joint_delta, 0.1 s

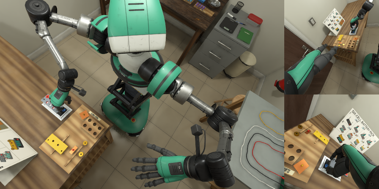R joints 123 56 -117 134 -120 71 -97, 433 -137 984, 0 -4 -100, 100 3 0, 15, tips 15 24 124, 15 66 125, 6 43 74, -10 40 66, -22 39 60. L joints 51 96 -7 101 124 -99 -12, 342 387 1222, -17 -9 -98, -79 61 8, 49, tips 69 -87 87, 34 -146 93, 6 -157 98, -23 -147 95, -49 -123 82. Torso joints 260. Base. Camera 439 268 1798, -39 -15 -91, -62 77 14

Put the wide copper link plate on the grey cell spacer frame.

R462409521515475535621496t500504500i500498500m500500500r500501500l500500500 L500500499500500501500501t500499500m499500500r500499498l501499501 B500500500
